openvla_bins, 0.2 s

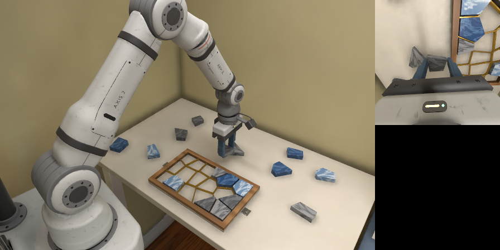R 136 82 1038, 3 82 57, -64 46 -62, 50. Camera 729, -3 -82 -57

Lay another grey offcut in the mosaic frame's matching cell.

90 129 128 128 128 128 93
